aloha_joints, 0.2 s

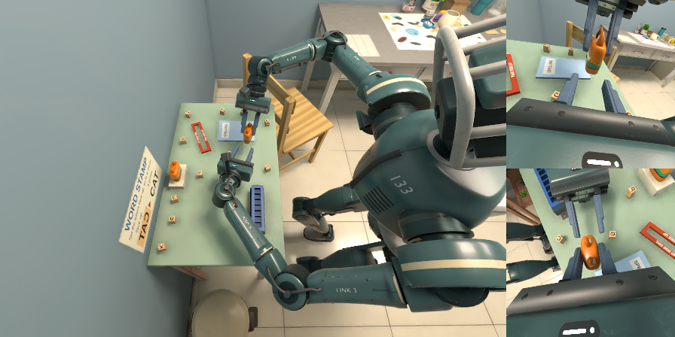R joints 79 71 -77 108 -67 67 -46, 449 -236 119, 14 58 -80, 98 -21 1, 28. L joints 57 6 -66 67 -56 53 -76, 462 -181 76, -23 -95 -23, -97 23 1, 44. Torso joints 309. Base. Camera 429 281 744, 0 -50 -86, -100 -4 3
[0.997, 0.108, -1.158, 1.164, -0.982, 0.925, -1.323, 0.40, 1.383, 1.243, -1.341, 1.879, -1.174, 1.164, -0.809, 0.25, 0.309, 0.000, 0.000, 0.000]

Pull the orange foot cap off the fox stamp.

[0.992, 0.056, -1.169, 1.141, -1.001, 0.883, -1.326, 0.40, 1.383, 1.244, -1.341, 1.879, -1.173, 1.164, -0.810, 0.00, 0.309, 0.000, 0.000, 0.000]
